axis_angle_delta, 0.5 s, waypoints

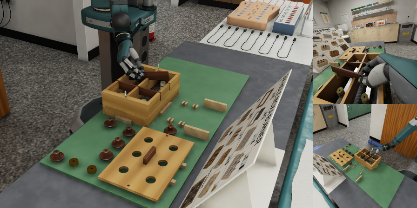R 514 453 102, 4 76 -65, 100 -6 0, 1, tips 16 40 124, 23 55 126, 6 57 125. Base. Camera 1475 983 664, -76 -37 -53, -45 89 3

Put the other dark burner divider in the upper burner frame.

position: 0.5 0.1 -0.3; rotation: -0.97 -0.22 -0.01 0.5; gripper: 0.0; thumb: 0.0 0.7 -0.2; index: -0.1 -0.6 -0.2; middle: 0.0 -0.4 -0.2
base: 0.0 0.0 0.0
